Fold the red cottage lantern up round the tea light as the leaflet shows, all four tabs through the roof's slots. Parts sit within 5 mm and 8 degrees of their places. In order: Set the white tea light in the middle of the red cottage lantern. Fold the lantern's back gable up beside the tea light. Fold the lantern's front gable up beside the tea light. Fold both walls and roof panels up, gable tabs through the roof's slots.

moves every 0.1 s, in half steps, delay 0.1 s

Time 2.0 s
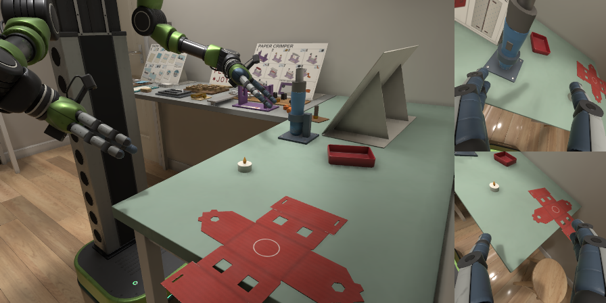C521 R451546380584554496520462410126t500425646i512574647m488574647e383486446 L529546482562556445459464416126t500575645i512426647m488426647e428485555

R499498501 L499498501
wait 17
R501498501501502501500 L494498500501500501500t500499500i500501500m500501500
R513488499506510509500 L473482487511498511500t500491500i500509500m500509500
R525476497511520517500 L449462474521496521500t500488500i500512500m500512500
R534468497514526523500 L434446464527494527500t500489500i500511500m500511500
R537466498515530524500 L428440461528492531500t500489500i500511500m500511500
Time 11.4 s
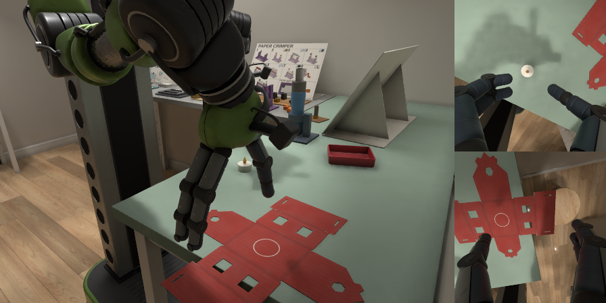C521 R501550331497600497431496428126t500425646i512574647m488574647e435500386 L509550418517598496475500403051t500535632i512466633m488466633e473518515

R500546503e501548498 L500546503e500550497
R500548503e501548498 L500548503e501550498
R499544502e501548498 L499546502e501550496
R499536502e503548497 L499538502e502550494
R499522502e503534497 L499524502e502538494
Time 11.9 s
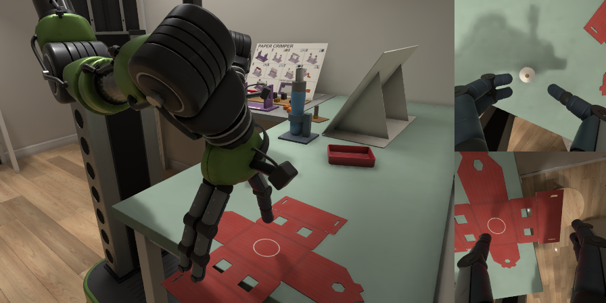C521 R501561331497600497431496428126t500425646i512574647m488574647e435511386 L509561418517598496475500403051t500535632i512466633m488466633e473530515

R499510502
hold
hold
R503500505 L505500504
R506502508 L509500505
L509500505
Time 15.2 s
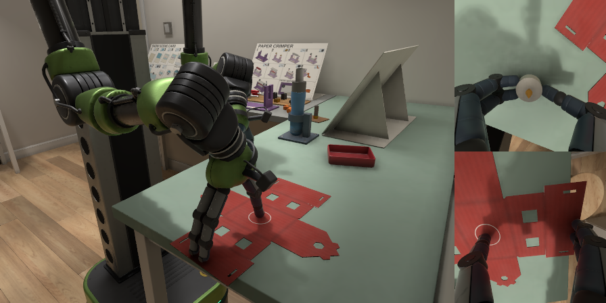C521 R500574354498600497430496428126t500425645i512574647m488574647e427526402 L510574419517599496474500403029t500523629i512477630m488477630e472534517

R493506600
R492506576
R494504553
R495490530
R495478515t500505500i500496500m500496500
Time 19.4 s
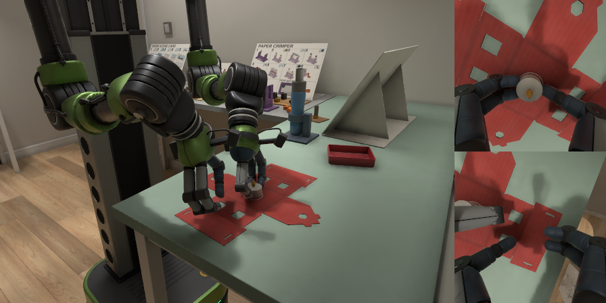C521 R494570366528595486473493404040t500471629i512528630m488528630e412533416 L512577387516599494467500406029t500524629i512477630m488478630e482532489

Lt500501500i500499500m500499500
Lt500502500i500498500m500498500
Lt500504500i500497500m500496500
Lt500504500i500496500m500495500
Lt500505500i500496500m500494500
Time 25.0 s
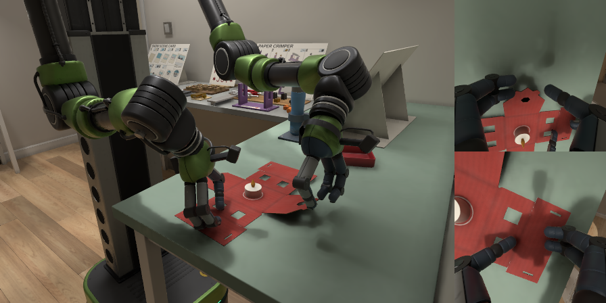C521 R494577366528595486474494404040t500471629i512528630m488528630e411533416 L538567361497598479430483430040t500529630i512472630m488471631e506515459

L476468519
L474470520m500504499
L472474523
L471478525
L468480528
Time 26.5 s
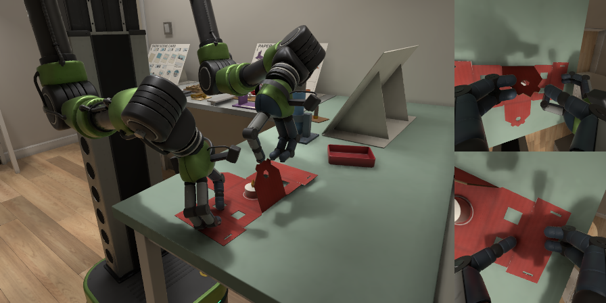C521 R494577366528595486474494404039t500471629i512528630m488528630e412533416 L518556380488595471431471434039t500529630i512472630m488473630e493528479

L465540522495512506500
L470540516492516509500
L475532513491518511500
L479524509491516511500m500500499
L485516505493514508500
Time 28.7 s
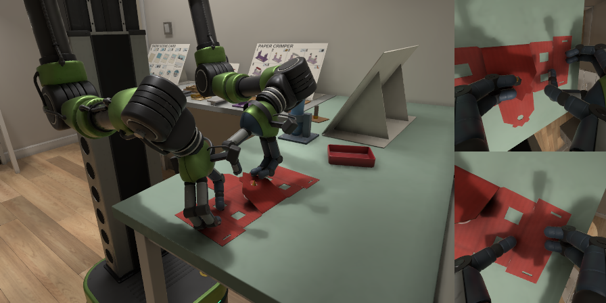C521 R494577366528595486474494404040t500471630i512528630m488528630e412533416 L509565385474591467424460450039t500529630i512472630m488473630e491530484

L499504502
hold
Lm500495502
hold
hold
Rt500496501
hold
R500506503 Lm500495501
hold
Lm500494501
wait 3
Rt500497502 Lm500495502
hold
Lm500495503
hold
Rt500496502
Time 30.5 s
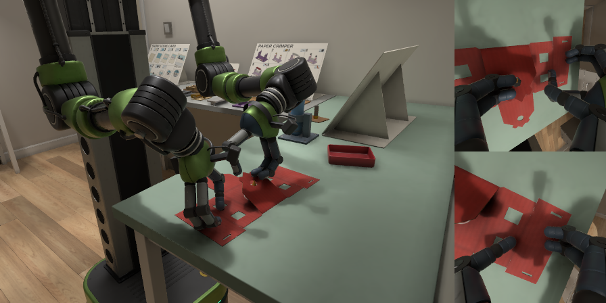C521 R494577366528595486473494404040t500471629i512528630m488528630e412533416 L509566385474591467423460450040t500529630i512472630m488472630e491530484

Rt500496503 Lm500494503
hold
hold
hold
hold
hold
hold
Lm500494502
hold
hold
hold
hold
Rt500496502
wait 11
Rt500496501
hold
hold
hold
hold
Lm500493502
Rt500497502
hold
hold
hold
Lm500494502
hold
Rt500496503
hold
hold
hold
hold
Lm500494503
L500502503
L504494498
L511486491501500498500
L519476482505498494500m500496501
L526468473509498487500m500502499
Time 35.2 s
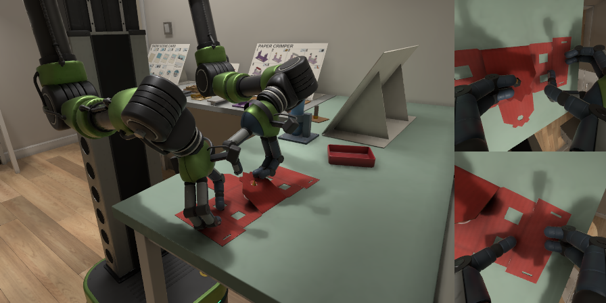C521 R494577366528595486474494404040t500471630i512528630m488528630e412533416 L510565384474591467423460450042t500529630i512472630m488468633e491530483

Rt500496502 L532470467513496482500m500505498
L536476462513496482500
L534484464513498482500
L532490467510498485500
L525494474506498490500m500501499
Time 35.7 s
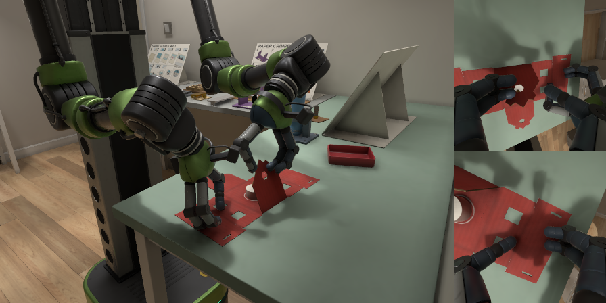C521 R494577366528595486474494404040t500471630i512528630m488528630e412533416 L517559377486596475421474445040t500529630i512472630m488471631e496526473

L519498482
L513500488
L511500491
L511500491
L509498492
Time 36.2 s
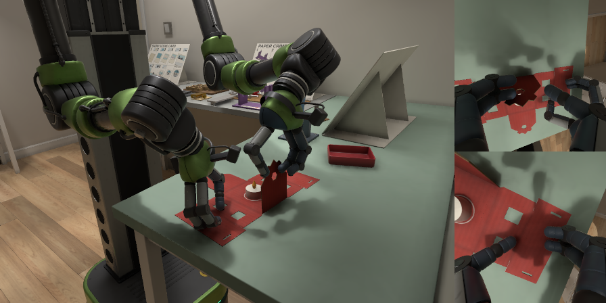C521 R494577366528595486474494404040t500471630i512528630m488528630e412533416 L521559372490597478420479444040t500529630i512472630m488472630e498523468

L512494495500492500500
L517486499500484500500
L516480503499480502500
L513478509499480502500
L508484507500486500500
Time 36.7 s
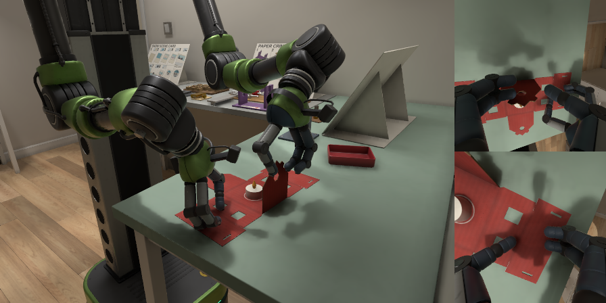C521 R494577366528595486474494404040t500471630i512528630m488528630e412533416 L525557371492597477424479438040t500529630i512472630m488472630e499522468

hold
L502498501
Rt500496501
hold
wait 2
L502480501
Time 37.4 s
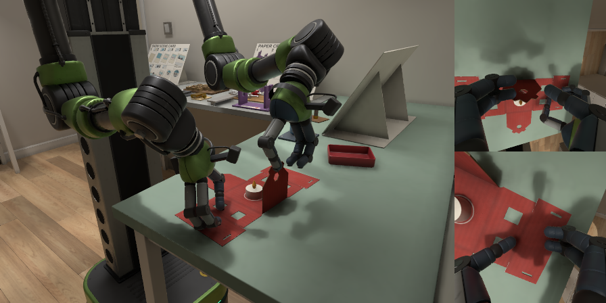C521 R494577366528595486473494404040t500471629i512528630m488528630e412533416 L526555371493597477428479433040t500529630i512472630m488472630e499523469

Rt500497502 L501464508
L481466540503500503500
L455484573506500505500
L436506595509500508500
L427522599512500508500
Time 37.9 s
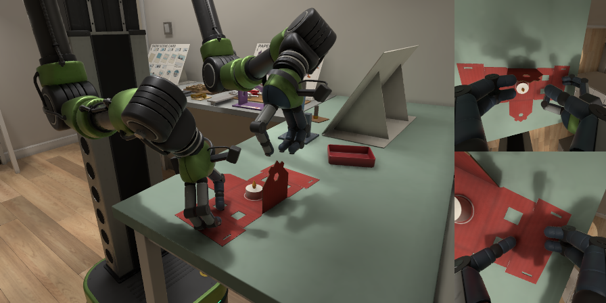C521 R494577366528595486474494404040t500471629i512528630m488528630e412533416 L521551379491597479429479433040t500529630i512472630m488472630e497525472

Rt500497502 L424538590512500508500
Rt500497503 L422550583512500508500
L422556578511500509500
Rt500496503 L420560576511500509500
L420560574511500509500
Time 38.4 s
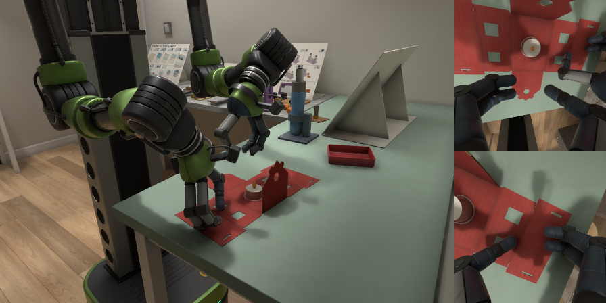C521 R494577366528595486473494404039t500471630i512528630m488528630e412533416 L506559397486598486430481431040t500529630i512472630m488472630e486532490

L419562572512500508500
L417562571512500508500
L419560565510500506500
Rt500496502 L445548545506500505500
L474534520
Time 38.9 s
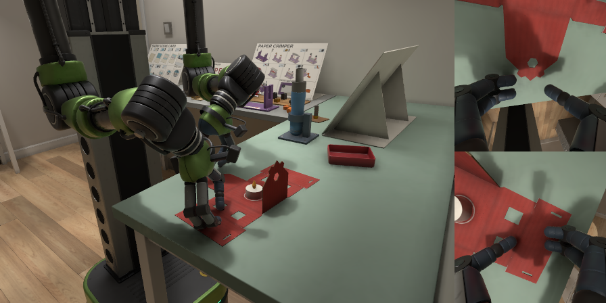C521 R494577366528595486474494404039t500471630i512528630m488528630e412533416 L487573414481598495431483429040t500529630i512472630m488472630e476535507

L493520505
hold
Li500499501
hold
Li500499502
hold
Li500498502
hold
Rt500495501 Li500498503
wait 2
L498502496
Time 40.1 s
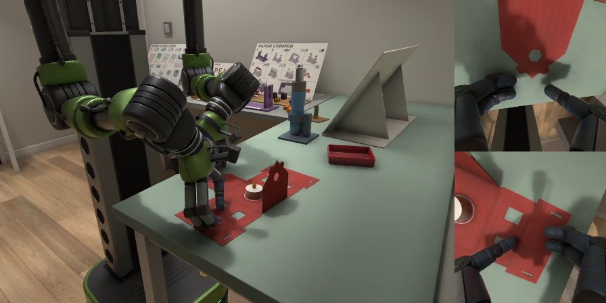C521 R494577366528595486473494404040t500471629i512528630m488528630e412533416 L484577416480598496432483429039t500529630i512473630m488472630e475534510

Rt500496502 L497502492
L498502487i500498503
L499502489
L499502492
Li500498502
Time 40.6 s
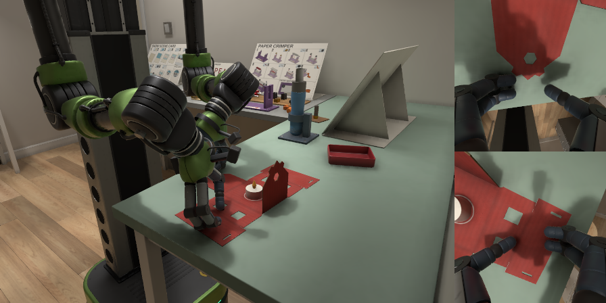C521 R494577366528595486473494404040t500471629i512528630m488528630e412533416 L484577414480598496432483429040t500529630i512472631m488472630e475535509

L500500497
Rt500496503 L501498498
L501494498
L501488498i500500501
L501480498
L503474500i500501499
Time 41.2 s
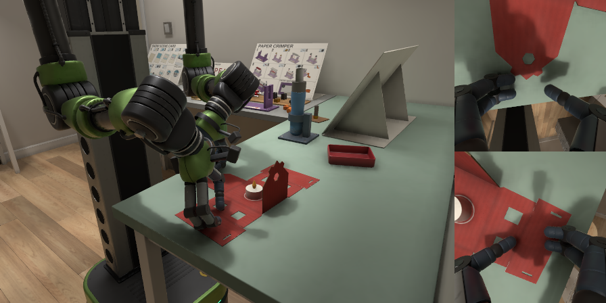C521 R494577366528595486474494404040t500471630i512528630m488528630e412533416 L484576414479598496432483429041t500529630i512470633m488472630e476535508

L504468498i500502499
L507466495i500502498
L507464492
L511462491
L513462488
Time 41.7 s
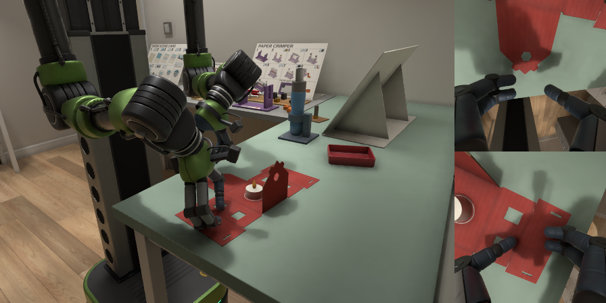C521 R494577366528595486474494404040t500471630i512528630m488528630e412533416 L485569413479598496432482429040t500529630i512472631m488472630e476535506

L516464485
L517468483
L520470480
L523472480
L524474478
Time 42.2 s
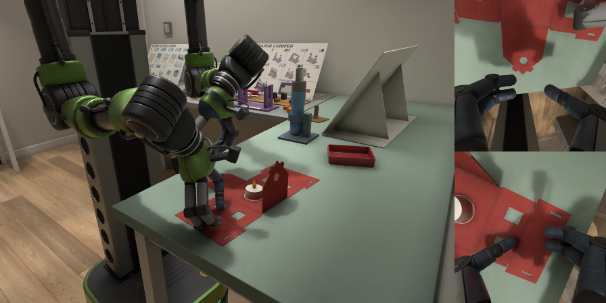C521 R494577366528595486474494404040t500471630i512528630m488528630e412533416 L489561409479598496432482429040t500529630i512472631m488472630e479534500

L525478477
L526480473499500502500
L529482470496500505500
L533484468495500506500
L537488466492498506500
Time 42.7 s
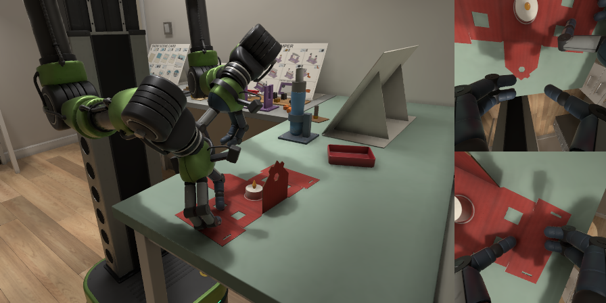C521 R494577366528595486474494404040t500471630i512528630m488528630e412533416 L494556403478597495432481429040t500529630i512472631m488472630e483533492

L539494465491498508500
Rt500497502 L540500463489498509500
L538508462489498509500
L538516462493498508500
L536524462496498505500
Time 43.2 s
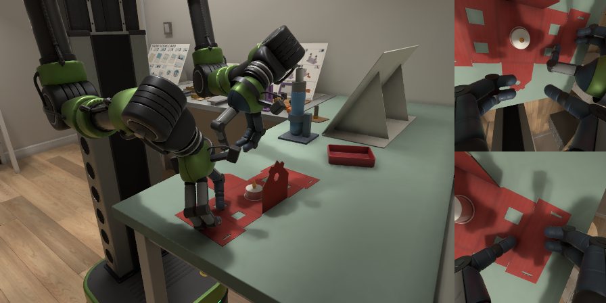C521 R494577366528595486474494404040t500471630i512528630m488528630e412533416 L503555395472595488434472430040t500529630i512472631m488472630e489531485

L530532465495494503500
Rt500496502 L522536469493488505500
L515536473491484508500
L511530478488482508500
L507524485489482506500
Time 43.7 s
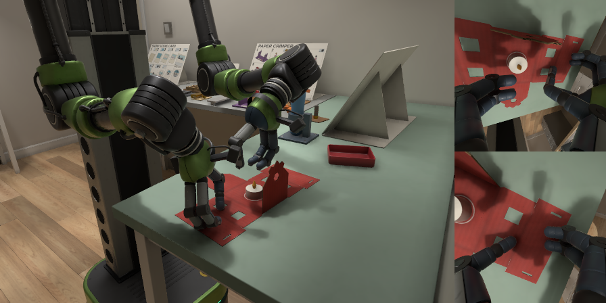C521 R494577366528595486474494404040t500471630i512528630m488528630e412533416 L509562386468593483440466428040t500529630i512472631m488472630e492529481

L504516490492486506500
L501510496495492503500
hold
L500500500
hold
